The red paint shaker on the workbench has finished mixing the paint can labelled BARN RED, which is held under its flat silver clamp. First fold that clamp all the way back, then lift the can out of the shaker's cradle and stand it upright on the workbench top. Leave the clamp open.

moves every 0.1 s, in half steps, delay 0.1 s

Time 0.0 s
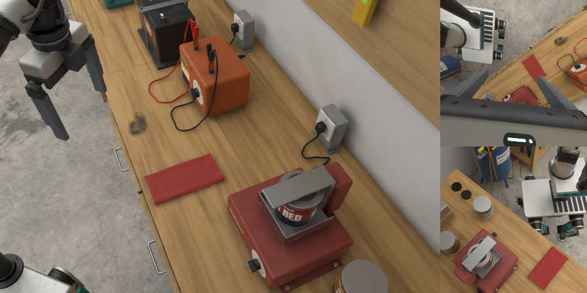C553 R431642378500600500536500593128e394616312

hold
R513510505503498496500
R536528511510494493500
R567548519517490485500
R592564525524486480500
R608574526527482472500
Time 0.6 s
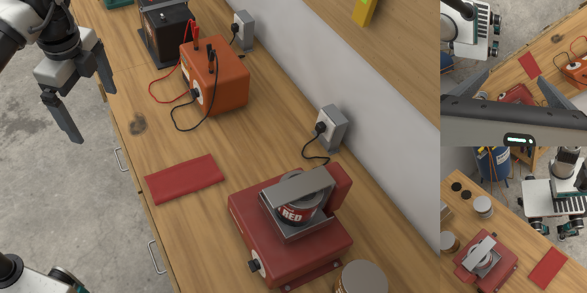C553 R438647381505600506532493594128e393615310

R618580524527480469500
R621580518526480466500
R623580512524480462500
R620576505522480458500
R616574498520480457500
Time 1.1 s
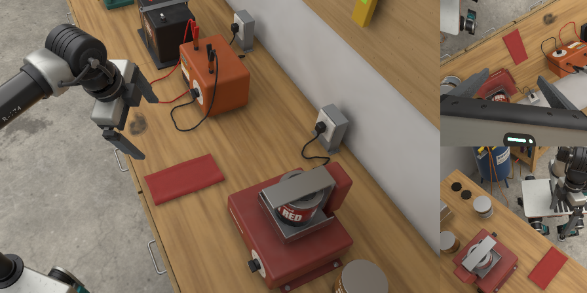C553 R462664385524593526514470594128e389613301

R613570491517480457500
R609568486514482456500
R602566478511484453500
R595562472508486452500
R587560468505486451500
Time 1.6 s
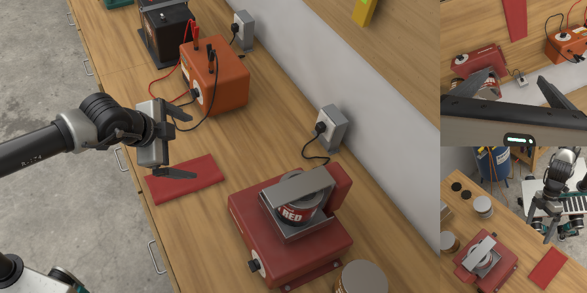C553 R485679383547578541490459591128e386612297

R582558463504488452500
R574556456501490451500
R567552450498492450500
R557550448497494451500
R550548443495496452500
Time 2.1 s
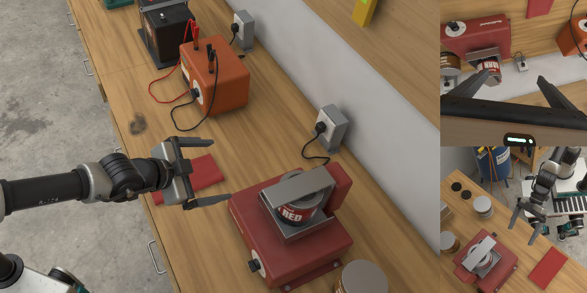C553 R501691375568557546468466588128e388612296

R542546436490498451500
R535544430488500452500
R525540431487502453500
R516538431485504454500e544514537
R508532437485504459500
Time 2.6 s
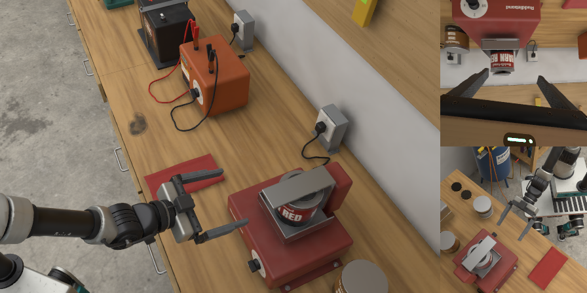C553 R509701361583534544458485590128e394613300

R501524446486504467500
R500514462492504477500
hold
R499502494
hold
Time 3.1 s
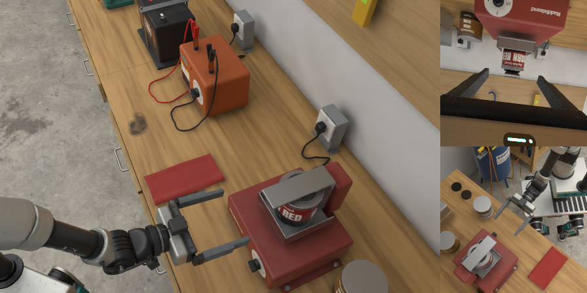C553 R510705352589521540459500591128e401616306

hold
hold
R520506508500500500460
R539510517500500500460
R559516527500500500460
R570518531500500500460
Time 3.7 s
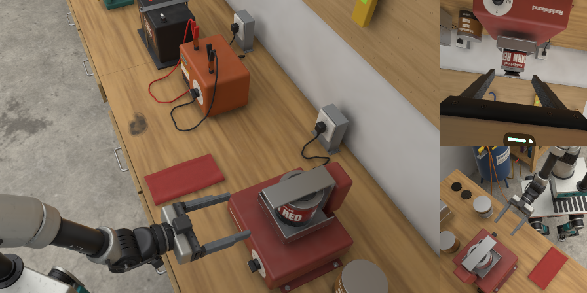C553 R513706354589521540459500591089e404617307

R573518532500500500460
R573518532500500500460
R565512529500498500460
R556506524
R546494518
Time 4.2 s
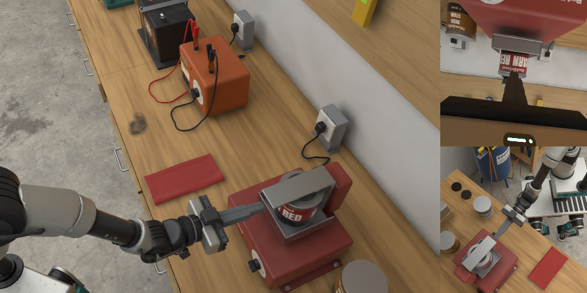C553 R528709361589521541459500591000e414623314

R536486516
R523472511
R512460506
R504444503
R506428504501500497500
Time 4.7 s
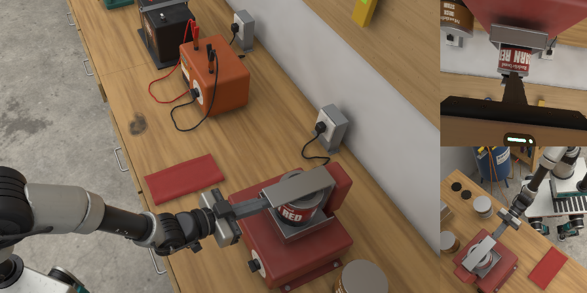C553 R534706363589522541458500591000e416624315

R514408507502500495500
R525398510503500492500
R537394518505500491500
R548394522505500491500
R560402529505500491500
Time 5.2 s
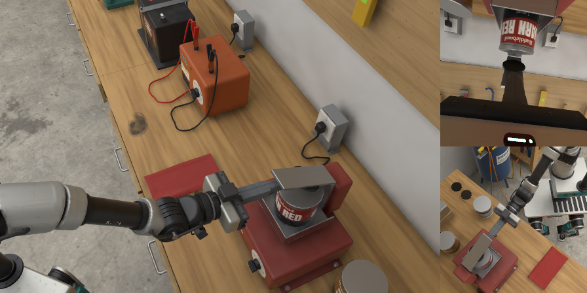C553 R538686365590517541458500591000e410620310

R571410533505500491500
R579422536505500491500e533522527
R587434538504500489500e544532532
R593446542504500489500
R594458544504500489500
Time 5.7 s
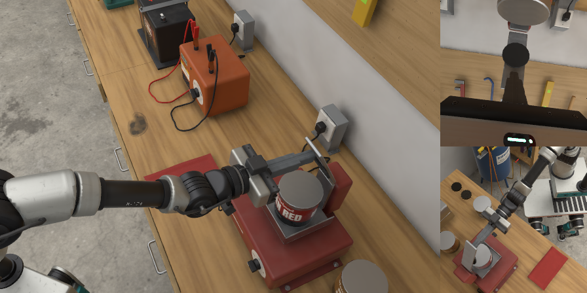C553 R554669372590511541458500591000e415623313

R588472540505500491500
R575484533505500491500
R561494526
R548498522
R537502518501500497500
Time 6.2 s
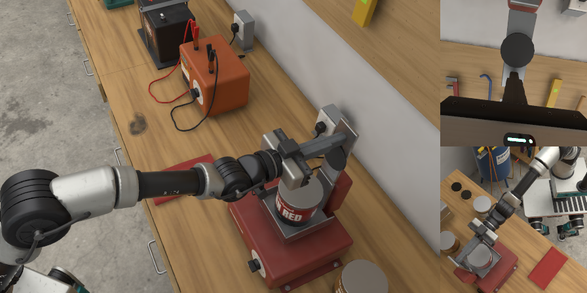C553 R571664380591505542458500591000e427633319

R528502513
hold
R512502506
hold
hold
hold
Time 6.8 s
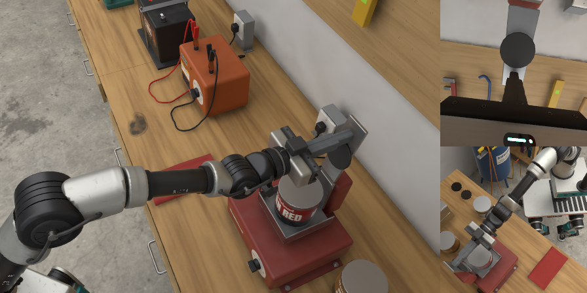C553 R574664381591505542458500591000e431637320

R478512491500500500540
R444522476498500505540
R410532459495500509540
R390532450494500512540
R389548449493500517540
R390558450492500520540
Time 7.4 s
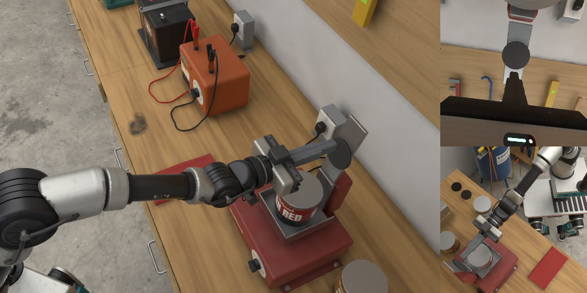C553 R562668376591509541458500591000e422629317

R395568452492500520540
R403582455492500520540
R418598462492500520540
R432608468492500520540
R452620478491500518537
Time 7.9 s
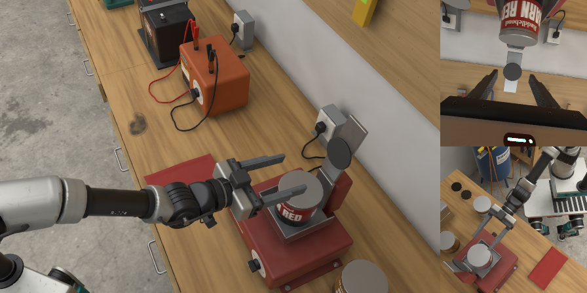C553 R541683366589523540459500591091e409620310

R470620488492500515500
R487604495494500512500
R497580499497500508500
R500546500
hold
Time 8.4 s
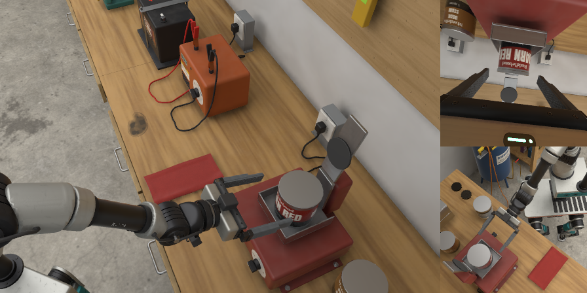C553 R535706363586533539459500591128e414622312

hold
hold
hold
R516506506
R533514513
R555524523
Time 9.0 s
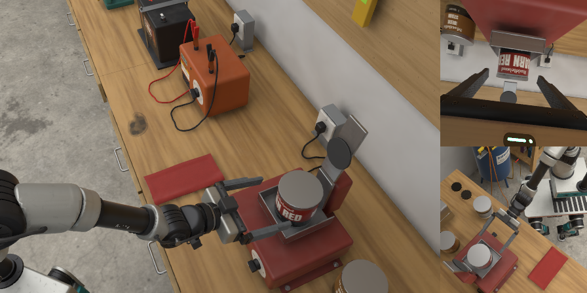C553 R535708364586534539459500591128e415623313

R569528529498500501500e550542536
R576530535
R577532536
R571528533
R561524526
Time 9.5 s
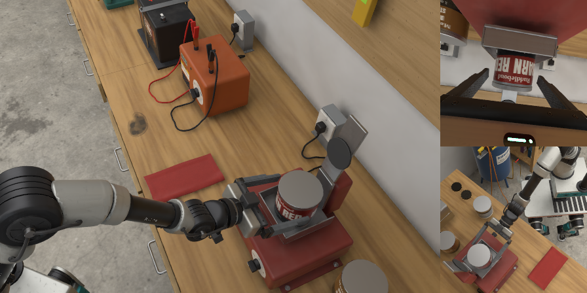C553 R549714370585535539458500591128e426632320

R548518522
R535514517
R522508509
hold
hold
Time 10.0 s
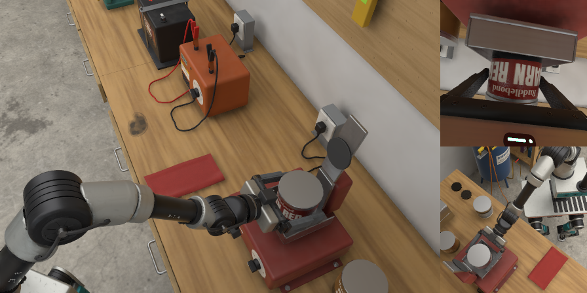C553 R559718374585535539459500591128e433640323

hold
hold
R500500500500500500460
R500500500500500500460
R500500500500500500460
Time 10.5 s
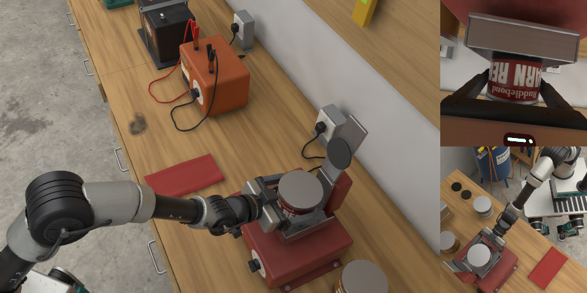C553 R560718374585535539458500591111e433640323

R499500498500502500490
R499492498500502500490
R499478498500500500490
R500456500
R500430500
R501416502
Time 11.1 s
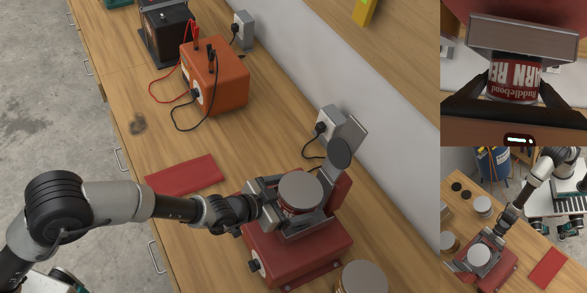C553 R559718374585536538459500591112e433639322

R497424499
R497444499
hold
R498482501
hold
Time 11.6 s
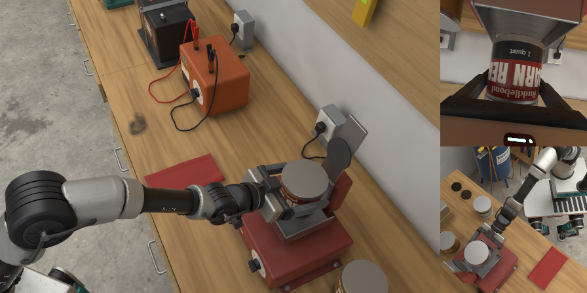C553 R559704374585535539459500591112e429634319

hold
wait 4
R497492499
hold
hold
R475494494
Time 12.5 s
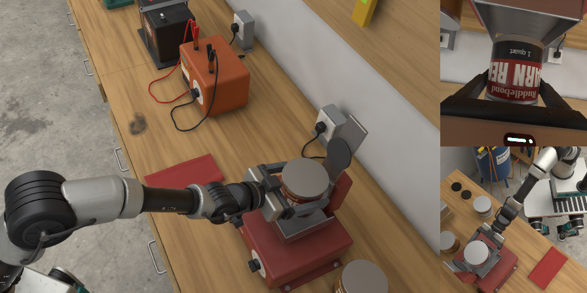C553 R560704374585535539459500591112e429634319

R448494489
R414494483
R394494477
R379496473
R369496471
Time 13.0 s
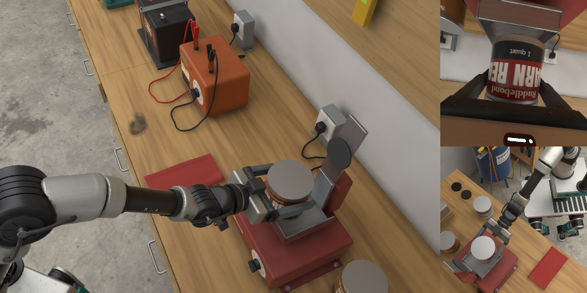C553 R548704372585535539458500591112e421628318

R366498470
R366502470
R369516471
R374534473
R387562476
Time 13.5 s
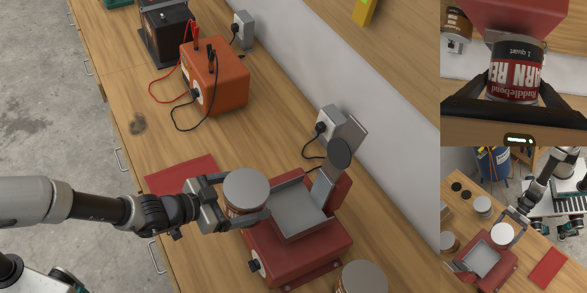C553 R521704366585534539459500591112e403618311

R406586478
R428608483e532528553
R450622488
R471626494
R485620496
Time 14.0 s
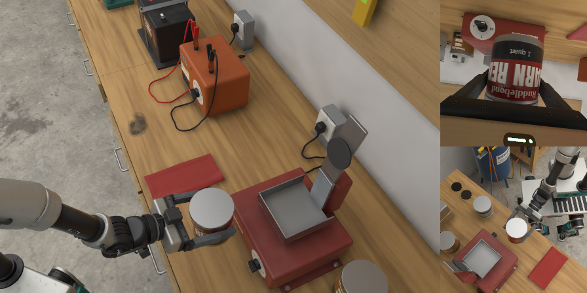C553 R502722362586534539458500591112e404620317

R492602497
R496580497
R496558497
R497544499
R497532499
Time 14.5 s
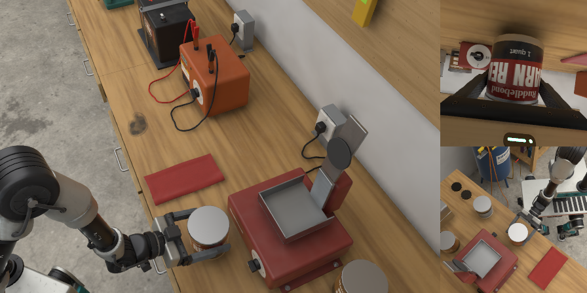C553 R500744362585534539459500591112e419634332

R499524498
R499512498
hold
hold
hold
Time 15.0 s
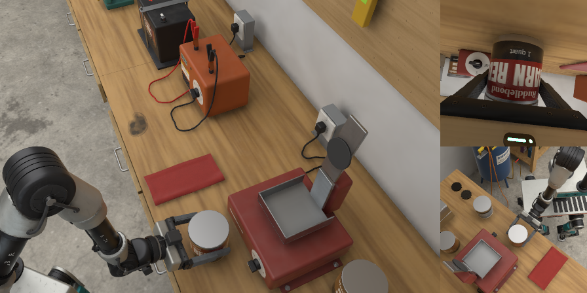C553 R500749362585535539458500591112e422638335

R498502501500500500516
hold
hold
hold
hold
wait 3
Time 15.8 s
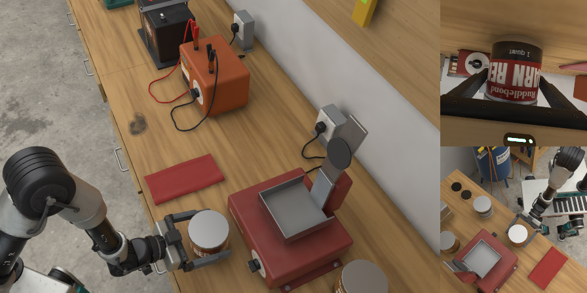C553 R500749362585535539458500591128e422638335

R496492497499502503500
R493476494498502505500
R485454492495500509500
R477432489493500514500
R469418486491500518500
R464406484491500522500
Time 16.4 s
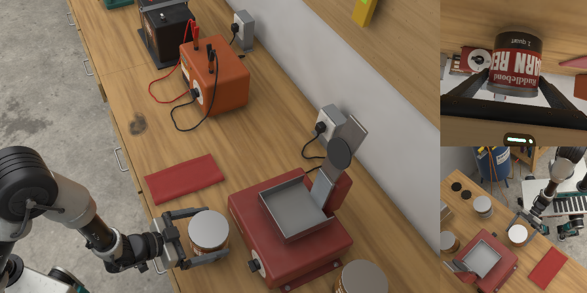C553 R498743361584539538459500591128e416630329

R464406484491500522500
R466410485491500522500
R472422487492500520500
R476438491493500514500
R484458494496500511500
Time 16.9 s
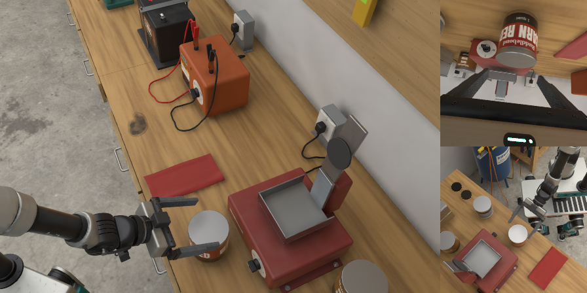C553 R491724357577554534459500591128e393614306

hold
R497492499
hold
hold
hold
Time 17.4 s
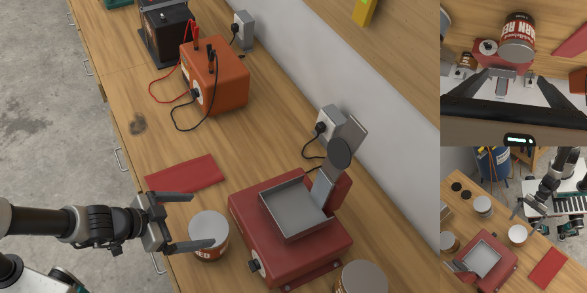C553 R489719357574558533459500591128e388612299

hold
hold
R502502499
hold
hold
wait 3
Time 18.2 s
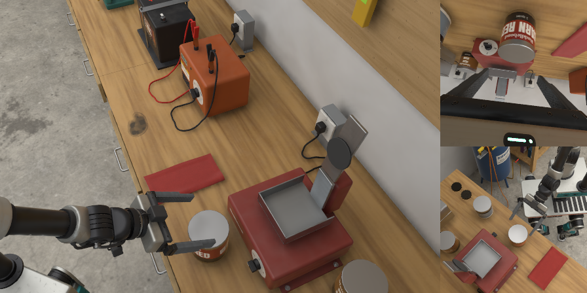C553 R489719357574558533459500591128e388612300

hold
hold
hold
hold
hold
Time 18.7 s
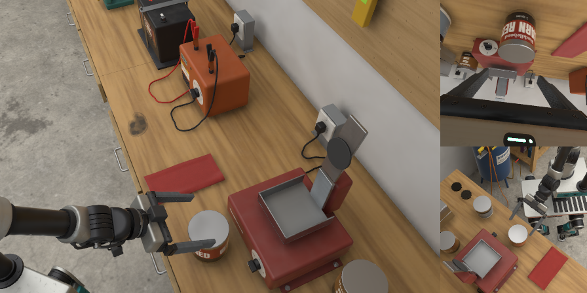C553 R489719357574558533459500591128e388612300

done
